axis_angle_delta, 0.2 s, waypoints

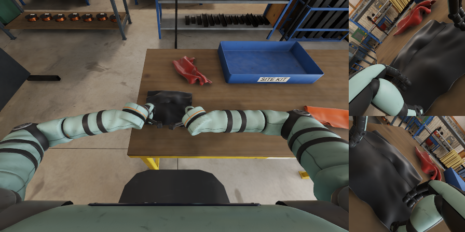R 398 -59 24, 2 3 -100, 100 -8 2, 40, tips 13 13 104, 18 65 105, 3 65 105. L 412 104 25, 2 -2 -100, -100 8 -2, 40, tips 13 -13 104, 18 -66 105, 4 -66 105. Base. Head 0 55. Camera 99 0 556, 52 0 -86, 0 -100 0

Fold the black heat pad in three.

right position: 0.1 0.0 -0.5; rotation: -0.17 0.99 -0.01 0.5; gripper: 4.0; thumb: 0.0 0.0 0.0; index: 0.0 0.0 0.0; middle: 0.0 0.0 0.0
left position: 0.1 0.0 -0.7; rotation: 0.98 0.01 -0.21 0.2; gripper: 4.0; thumb: 0.0 0.0 0.0; index: 0.0 0.0 0.0; middle: 0.0 0.0 0.0
